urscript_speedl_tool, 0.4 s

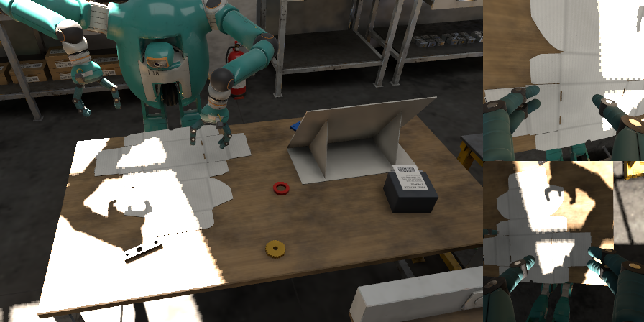R -448 670 1022, 21 95 -24, -97 17 -20, 80, tips 0 -53 145, 12 44 145, -12 44 145. L -113 806 1017, -22 97 -7, -96 -23 -18, 80, tips 0 53 146, 12 -44 145, -12 -43 145. Base. Camera 902, 0 66 75, 100 0 0

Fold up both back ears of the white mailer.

speedl(in_tool([0.095, -0.043, 0.225, 0.22, -0.45, 0.06]), a=5) # right
rq_move(139) # right
set_thumb([0.000, 0.027, -0.018]) # right
set_index([0.000, -0.021, -0.024]) # right
set_middle([0.000, -0.021, -0.024]) # right
speedl(in_tool([0.050, -0.110, 0.099, -0.15, -0.06, -0.03]), a=5) # left
rq_move(142) # left
set_thumb([0.000, -0.028, -0.019]) # left
set_index([0.000, 0.019, -0.024]) # left
set_middle([0.000, 0.019, -0.023]) # left
set_base([0.000, 0.000, 0.000])
